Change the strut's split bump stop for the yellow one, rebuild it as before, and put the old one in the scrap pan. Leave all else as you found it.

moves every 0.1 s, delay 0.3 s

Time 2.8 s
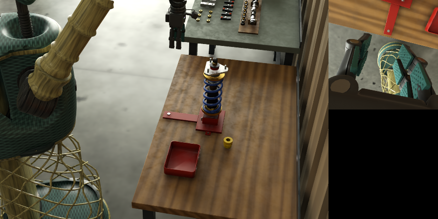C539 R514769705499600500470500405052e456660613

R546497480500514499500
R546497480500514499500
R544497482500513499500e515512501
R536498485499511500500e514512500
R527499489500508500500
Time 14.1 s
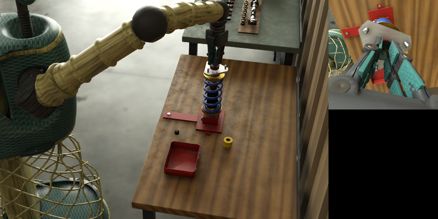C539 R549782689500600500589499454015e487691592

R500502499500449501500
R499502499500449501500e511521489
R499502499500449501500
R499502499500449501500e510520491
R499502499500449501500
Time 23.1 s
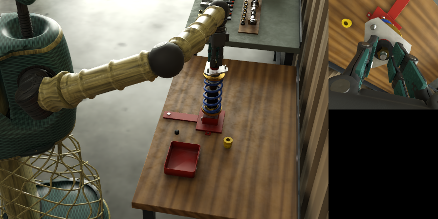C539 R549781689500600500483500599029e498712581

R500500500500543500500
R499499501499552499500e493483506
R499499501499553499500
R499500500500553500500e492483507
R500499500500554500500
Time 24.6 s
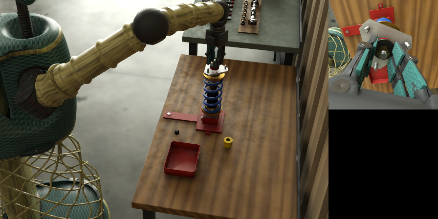C539 R549782689500600500566500425029e484687595

R499499501500553499500
R499499501500553500500e483483525
R500499500499553500500
R500500500499553500500e482485529
R500499501500553499500
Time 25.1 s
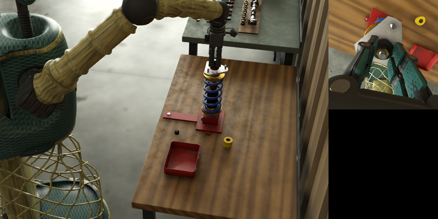C539 R549782689500600500471500404029e475676608

R499499500500553500500
R500499500500553500500e481490532
R500500500499552500500
R500500500499545500500e483494529
R500499500500536499500
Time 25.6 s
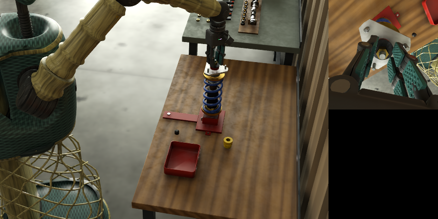C539 R549782689500600500403500475029e465669625

R500499500500524499500
R499500500500513500500
R500501500500505500500
hold
hold
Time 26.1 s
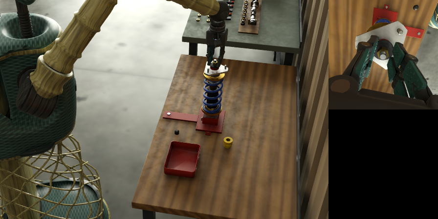C539 R549782689500600500406500534029e458667636

R499499500500500500471
hold
hold
hold
R499500499500496500500
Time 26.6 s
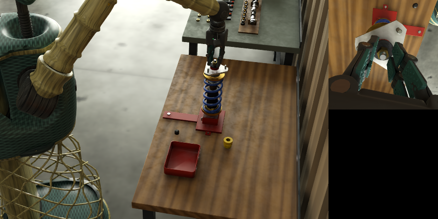C539 R550782689500600500406500535016e458667637

R499500500500477500500e509502483
R499500500499458501500
R499500499500449501500e520507465
R499500499500447501500
R499500499500446501500e522511464
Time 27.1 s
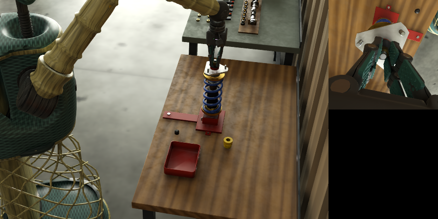C539 R550782689501600500401501512015e459667634

R499500500501447501500
R499500500501447501500e522515466
R499500500500447501500
R499500500500446501500e520519470
R499500500500446501500
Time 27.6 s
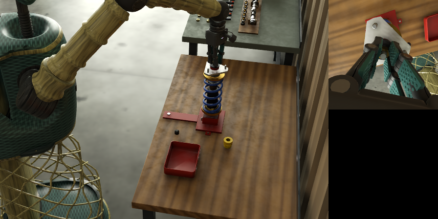C539 R549781689501600500444500417015e472673613

R499500499500447501500e519521474
R499500499500447501500
R499500499500447501500e518522478
R499500500500447501500
R499500500500447501500e515522482
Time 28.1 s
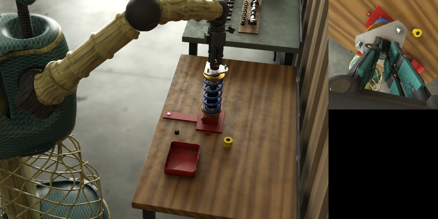C539 R549781689501600500540500409015e482683599

R499500500500447501500
R499500500500447501500e514522484
R499501500500447501500
R499501500500447501500e512522487
R499501500500447501500
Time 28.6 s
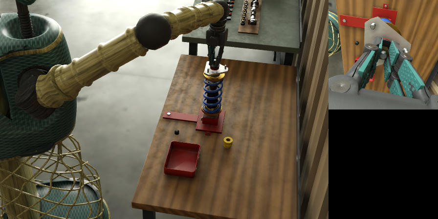C539 R549781689501600500599499485015e489694589

R499501500500447501500e510521490
R499501500500447501500
R499500500500447501500e509519492
R499500500500447501500
R499500500500447501500e508519493
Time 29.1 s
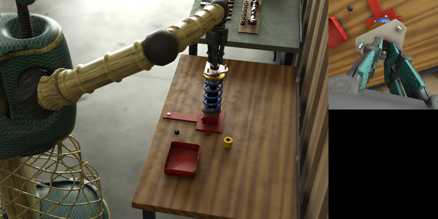C539 R549781689501600500565500576015e495705584

R499500500500451501500
R499500500500470501500
R499501500500490501500
hold
hold
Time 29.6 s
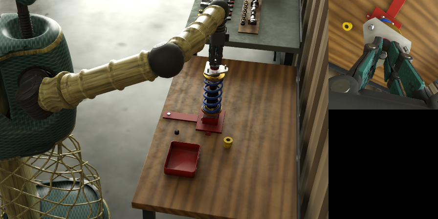C539 R550781689500600500485500599015e498712581

R499501500500500500514
hold
R499500500
hold
R500499501500504500500
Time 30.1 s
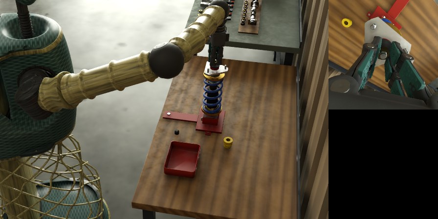C539 R549781689501600500483500599029e498713581

R500500500500523500500e499496502
R500500500500543500500
R499500500500551500500e494484506
R499499501500553500500
R500500501499553500500e492483508
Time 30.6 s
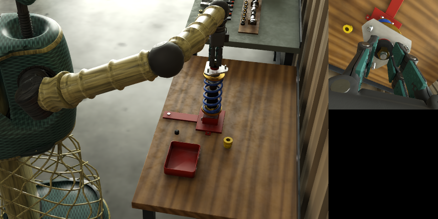C539 R550781689500600500517500598029e497710581

R500499500499554500500
R500499500500553500500e491482508
R499499500500553499500
R500500500500554499500e490482510
R500499500500554500500
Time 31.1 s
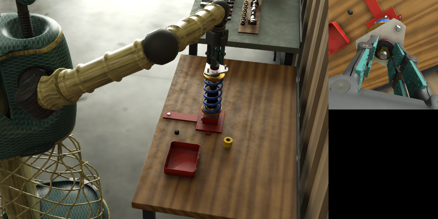C539 R549781689500600500593500537029e493700586

R500500500500553500500e488481514
R500499500499553500500
R499499500499553500500e487480517
R500499501500553499500
R500500500500553499500e485480519
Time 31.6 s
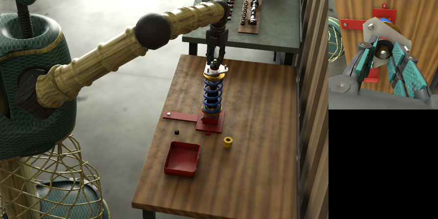C539 R549781689500600500580500440029e486689593

R499499500500553500500
R499499500500553500500e484482523
R500499500500553500500
R500500500500553500500e483483527
R500499501499553500500
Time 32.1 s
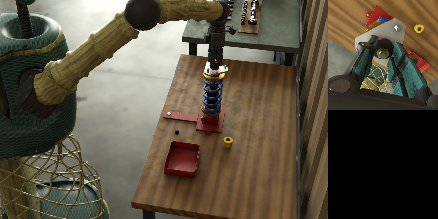C539 R549781689500600500491500400029e478678604

R500499500499553500500e481486530
R499500500500553499500
R499500500500553499500e480489531
R500499500500552500500
R500499501500545500500
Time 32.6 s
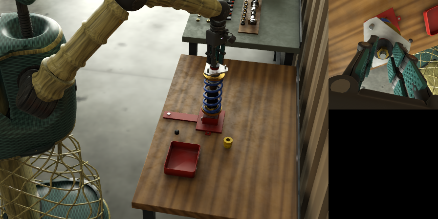C539 R549781689500600500410500456029e467670620

R500500501499536500500e487496524
R500500500499524500500
R500500500500513500500
R500500499
R499500500500501500500
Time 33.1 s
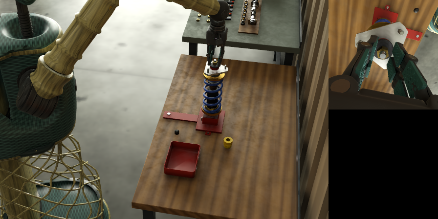C539 R549781689500600500405500531029e459667634

hold
R500500500500500500471
R500500500
hold
hold
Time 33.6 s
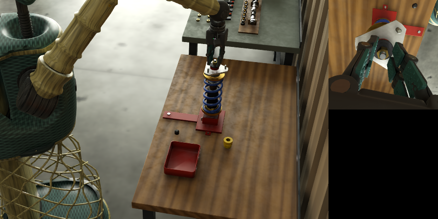C539 R549781689500600500406500535024e459667635

R499500500500488500500
R499500500500466500500
R499500499500451500500e518505467
R499500499500447500500
R499500499500447501500e521511464
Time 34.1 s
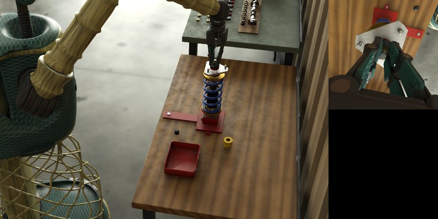C539 R550781689500600500401500512015e461667631

R499500500500447501500
R499500500500447501500
R499500500500447501500e522517467
R499500499500447501500
R499500499501446502500
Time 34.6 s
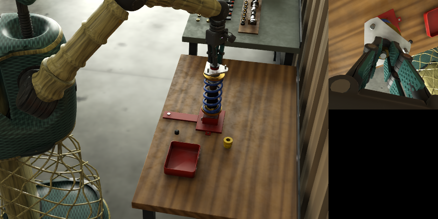C539 R549781689501600500436500423015e471672614

R499500499500446502500e520521473
R499500500500447501500
R499500500500447501500e517522477
R499500500500447501500
R499500499500447501500
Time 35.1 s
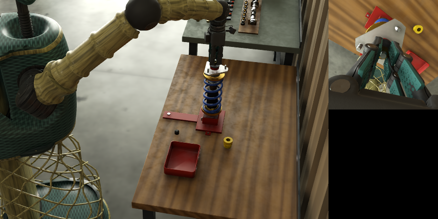C539 R549781689500600500531500405015e481682599

R499500499500447501500e515522482
R499500500500447501500
R499500500500447501500e513523485
R499500500500447501500
R499500500500447501500
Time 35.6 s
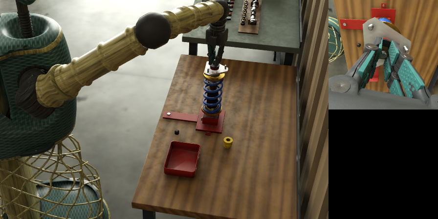C539 R549781689501600500597499476015e489693590

R499500500500447501500e511521489
R499500500500447502500
R499500500500448502500e510520492
R499500500500448501500
R499500500500448501500e508519493
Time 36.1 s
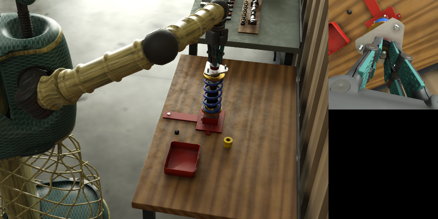C539 R550781689500600500572500569015e495704584

R499500500500447501500
R499500500500459501500
R499500500500481501500
hold
hold
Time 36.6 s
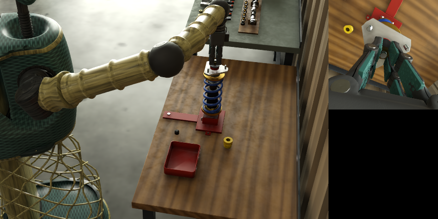C539 R550780689501600500487501599015e498712581

R499500500500500500514
hold
hold
hold
R500500500500504500500
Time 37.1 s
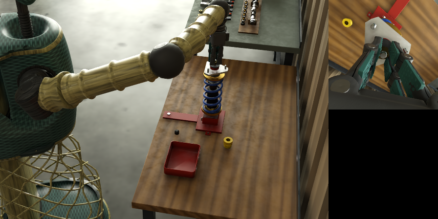C539 R549781689501600500483500599029e499713581

R500500500500523500500e499497501
R499500500500543500500
R500500501500552500500e493485505
R499499501500553500500
R500499500500553500500e492483507
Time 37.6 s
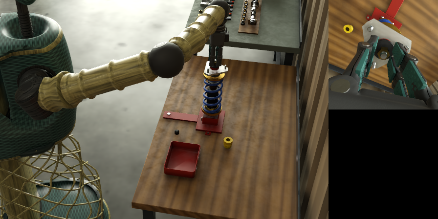C539 R549781689500600500517500599029e498711581

R500499500499553499500
R500500500499553500500e491482508
R499499501500553500500
R500499500500554499500e490481509
R500499500500554499500
